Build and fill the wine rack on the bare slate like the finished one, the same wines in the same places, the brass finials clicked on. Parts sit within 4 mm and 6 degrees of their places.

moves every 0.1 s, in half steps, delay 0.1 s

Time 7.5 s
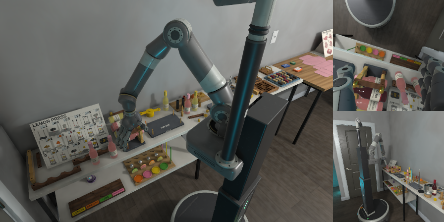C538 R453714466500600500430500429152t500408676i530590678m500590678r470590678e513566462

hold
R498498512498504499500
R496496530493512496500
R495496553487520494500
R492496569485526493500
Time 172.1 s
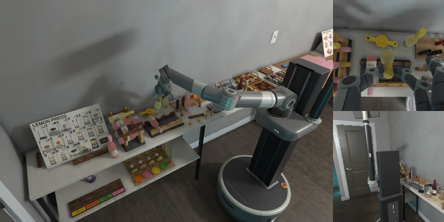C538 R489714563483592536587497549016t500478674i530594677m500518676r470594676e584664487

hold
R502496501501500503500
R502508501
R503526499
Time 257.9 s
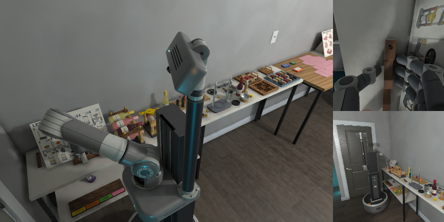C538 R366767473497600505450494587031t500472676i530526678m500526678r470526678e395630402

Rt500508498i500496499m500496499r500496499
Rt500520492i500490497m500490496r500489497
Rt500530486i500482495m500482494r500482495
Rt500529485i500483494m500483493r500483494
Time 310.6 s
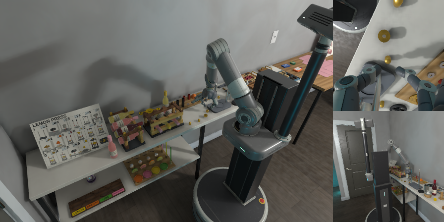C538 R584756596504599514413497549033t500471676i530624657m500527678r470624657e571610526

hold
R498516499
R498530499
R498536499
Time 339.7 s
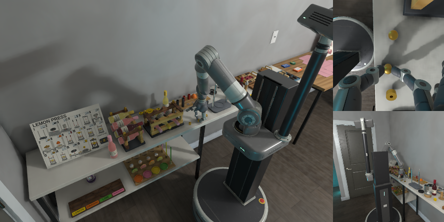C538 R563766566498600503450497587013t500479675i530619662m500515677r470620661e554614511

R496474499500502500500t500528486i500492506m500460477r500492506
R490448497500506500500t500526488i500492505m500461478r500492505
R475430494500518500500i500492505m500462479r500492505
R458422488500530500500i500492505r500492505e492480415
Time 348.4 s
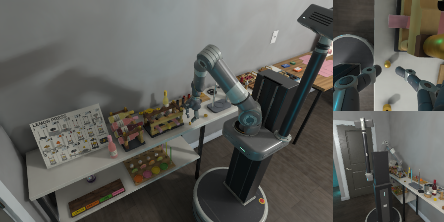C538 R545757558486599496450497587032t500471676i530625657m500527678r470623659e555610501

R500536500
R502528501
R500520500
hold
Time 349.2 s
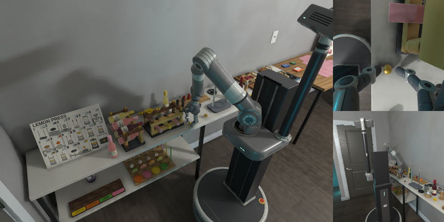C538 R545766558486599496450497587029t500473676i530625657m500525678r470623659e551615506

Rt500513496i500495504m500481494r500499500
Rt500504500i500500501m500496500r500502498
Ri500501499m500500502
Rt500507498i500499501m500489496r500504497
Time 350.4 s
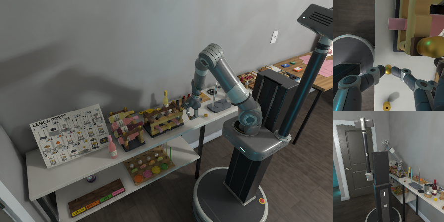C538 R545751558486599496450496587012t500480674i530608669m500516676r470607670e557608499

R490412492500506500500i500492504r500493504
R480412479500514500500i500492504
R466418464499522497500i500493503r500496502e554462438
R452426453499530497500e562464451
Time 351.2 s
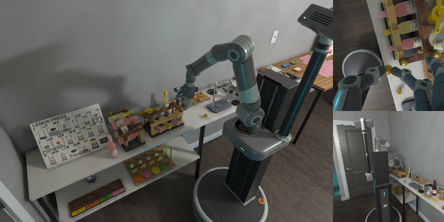C538 R530717544486599501480496598012t500480674i530595676m500516676r470598675e584590478

R433456453498536499500
R430468456500538500500
R428480462500538500500
R424492469500538500500
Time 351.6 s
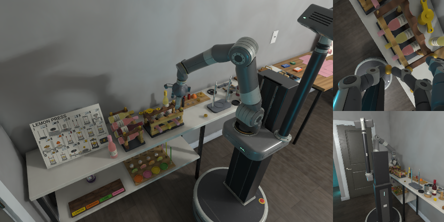C538 R513708533487599505512496599012t500480674i530594676m500516676r470597676e583591468

R420502474500536500500
R417514477499536502500
R417524484499538502500
R416532487499538502500
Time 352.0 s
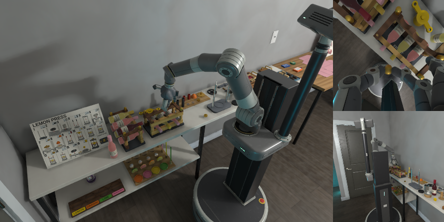C538 R495710529489599509541496591012t500480674i530594676m500516676r470597676e565602458

R415536489499536502500
R423536490499532502500
R437536492501526503500
R463536496501516503500
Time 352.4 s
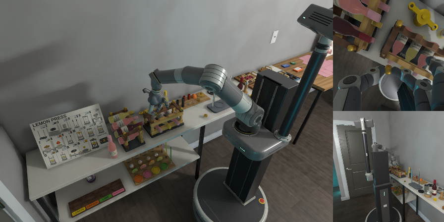C538 R480717526492599511560496580012t500480674i530594676m500516676r470597676e552613454

R486532498
R497518501
hold
hold
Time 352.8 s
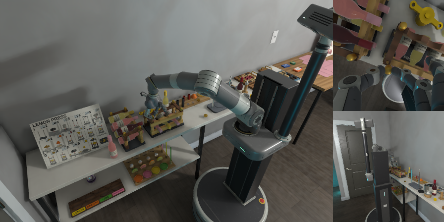C538 R476723526492599511564497577012t500480674i530594676m500516676r470597676e547619453

hold
R497506503499500502500
R492514506497500501500
R489516507497500501500
R492512506
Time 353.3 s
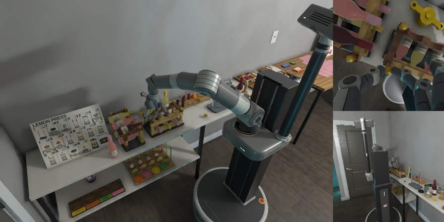C538 R475725527491599511564498577012t500480674i530594676m500516675r470597676e546619454

R497508501499500502500
R500508500
R500510500
R500512500
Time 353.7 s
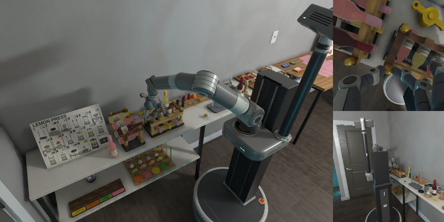C538 R474727527490599510564499577012t500480674i530594676m500516675r470597676e544620455

R501512498
R500512500
hold
hold
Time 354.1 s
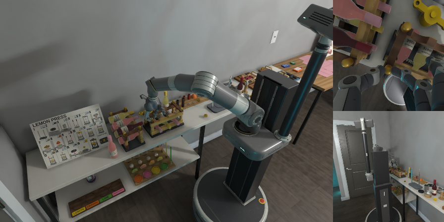C538 R474730527490599510564499577012t500480674i530594676m500516675r470597676e543621455

hold
R501506498
R500514500
R500518500
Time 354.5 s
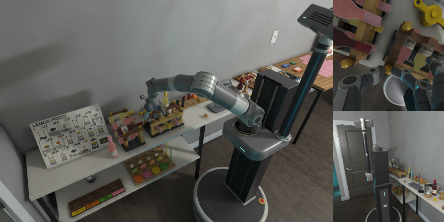C538 R474731527490599510564499577012t500480674i530594676m500516675r470597676e543622455

R502522501
R502528501
R501532498
R501530498
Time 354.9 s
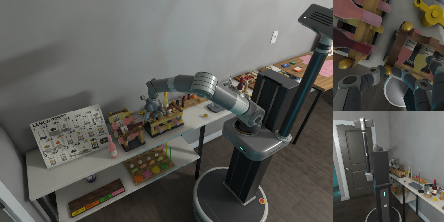C538 R474732527489599510564499577012t500481674i530594676m500516675r470597676e542622455

hold
hold
R501516498
R501504498
R500494500
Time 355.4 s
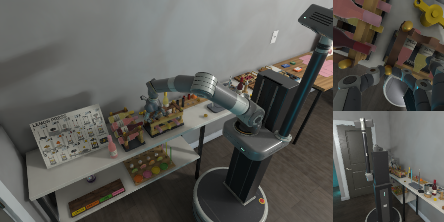C538 R474732527489599510564499577012t500480674i530594676m500516675r470597676e543622455

R500486500
R500486500
hold
hold
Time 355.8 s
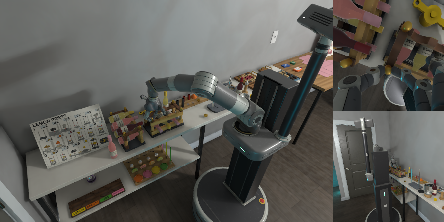C538 R474730528490599510564499577013t500480674i530594676m500516676r470597676e543621455

hold
R501500498
R501504498
R501508498
R500508500t500522490m500467483r500499500
Rt500508497m500488496
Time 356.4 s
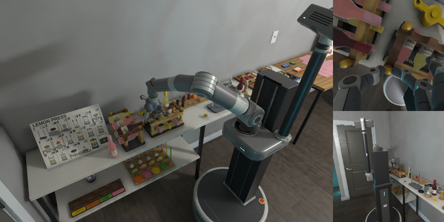C538 R474731527490599510564499577013t500480674i530594676m500516676r470597676e543622455

Rt500499500m500501500r500501500
Rt500498500m500502500r500501500
Rt500497500m500502500
Rm500501500
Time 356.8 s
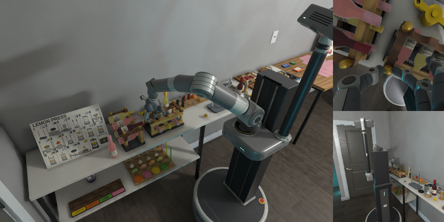C538 R474732527490599510564499577019t500477675i530594676m500519676r470598676e543622455

hold
Rt500500499
R500496500i500504498m500501500r500503498
R499476497t500498501i500516491m500503501r500514491
R494454494500496500500t500494501i500517491m500508501r500520487
R473452479503484503500t500492501i500516490m500510501
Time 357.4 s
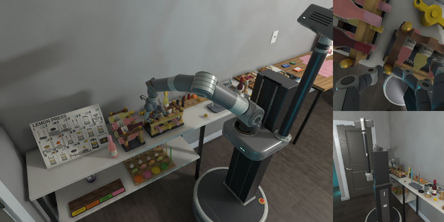C538 R474728527490599510564499577022t500476675i530604672m500521677r470606671e545620455

R451462463504472506500t500493501i500514490m500508501r500512491
R440470453504466506500i500512491r500509493
R440474453504466508500i500509493e504498493
R440476453503464509500
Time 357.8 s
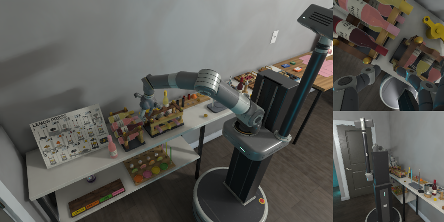C538 R465721520485598510549498587038t500469676i530620661m500530678r470621660e547618454

R440480453503464509500r500501499
R439482455503466509500i500501499
R439484455503466509500
R439488455501464511500
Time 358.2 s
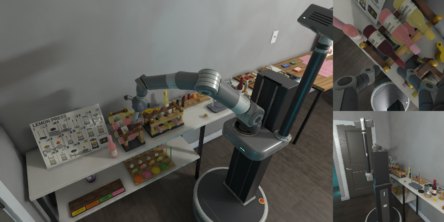C538 R449715509475597507520498598039t500468676i530624657m500530678r470624657e546618454

R439490455501464511500
R440492457501466511500
R439496455499466510500
R439500455499466510500
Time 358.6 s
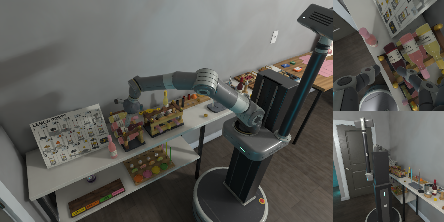C538 R436713498467595500493497600039t500468676i530625657m500530678r470624657e543621458

R438504457499466510500
R439504455496464511500
R441506456496464511500
R445506461495468509500
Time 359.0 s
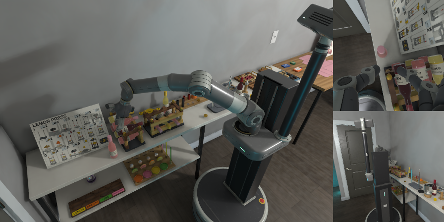C538 R423714489463592491470497595039t500468676i530625657m500530678r470624657e539625462

R454510468496474507500
R471518480498484506500
R488524492499494504500
R497518497
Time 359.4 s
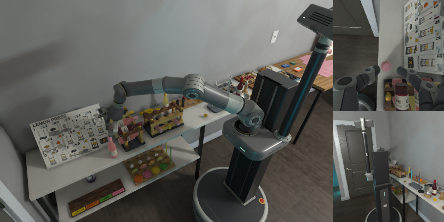C538 R413716482461590482451497587039t500468676i530625657m500530678r470624657e533632467

hold
hold
hold
R500524500
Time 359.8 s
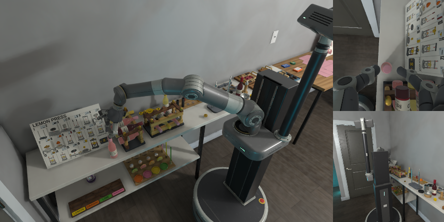C538 R413718482460590481451497587039t500468676i530625657m500530678r470624657e532633468

R498546499
R498548499
R500534500500498500500
R502518501
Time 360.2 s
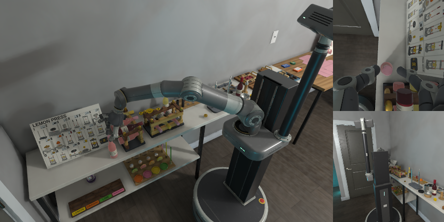C538 R412727482461590481451497587039t500468676i530625657m500530678r470624657e530636468

R500506500500500500500
hold
Rt500504500m500496500
Rt500512500m500489500
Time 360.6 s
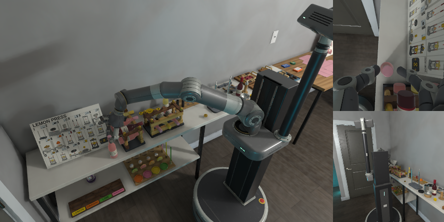C538 R412728482461590481451497587039t500468676i530625657m500530678r470624657e530637468

Rm500489500
Rt500504499i500499501m500495499
Rt500512495i500495504m500482492r500495504
Rt500521490i500493506m500468484r500493506
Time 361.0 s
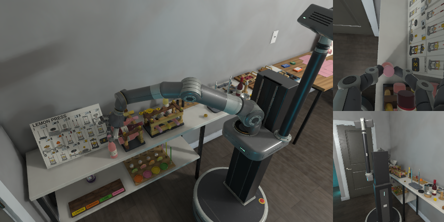C538 R413728481461590481451497587021t500477676i530624657m500521677r470624657e530637468

R500494500t500527487i500492506m500461479r500492506
R502472501t500528486i500492506m500459476r500492506
R502446501t500530485i500492506m500457475r500492506e508484494
R500424500i500492505r500492505
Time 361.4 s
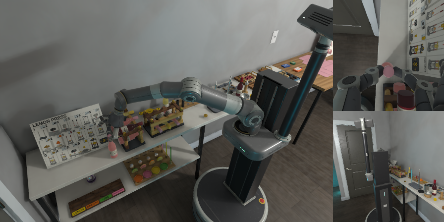C538 R413727482461590481451497587016t500479674i530615664m500518676r470615664e531636468

R501412498i500492505r500492505
R502408501i500492505r500492505
R502410501i500492505r500492505
R501410503i500492505r500492504
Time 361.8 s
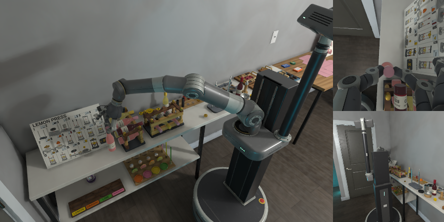C538 R413709482461590481451497587016t500479674i530606671m500518676r470606671e534631468

R503410505501498498500i500494503r500493504
R512410514501492496500r500494503
R524416524502486494500
R537436541505478491500i500498501
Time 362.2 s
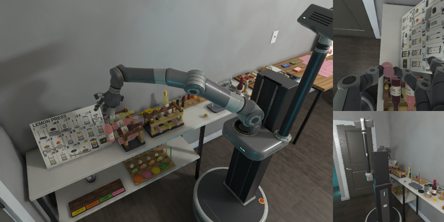C538 R414687484463591480447497585016t500479674i530597675m500518676r470596676e536627473

R548456553508470488500
R554476562510466489500
R555488562510466489500
R556494560511466487500
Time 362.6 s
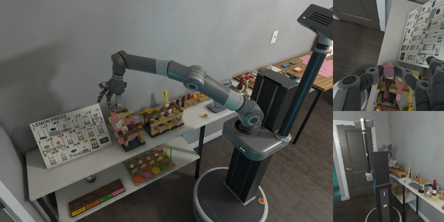C538 R425679496474594480430496571016t500479674i530596676m500519676r470595676e537625481

R554496560513466487500
R556496560514466490500
R558494561513466492500
R559496559513466492500
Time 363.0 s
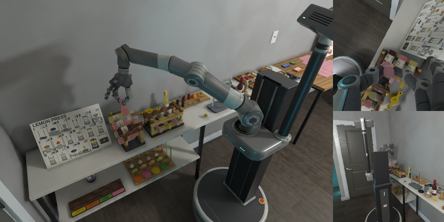C538 R437677509486598484414496551016t500479674i530595676m500519676r470595676e539622486

R557502558516466490500
R555504558517466493500e518478497
R557502558516466495500e523474495
R559504559516466495500
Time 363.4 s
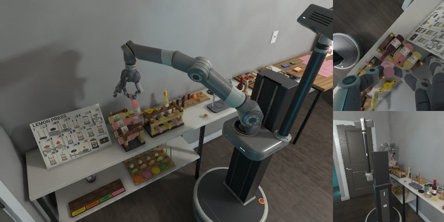C538 R450678522493599492404496526016t500479674i530595676m500519676r470595676e544617486

R556506560516466495500
R557510558518466497500
R557512558517468499500
R557512557517468499500
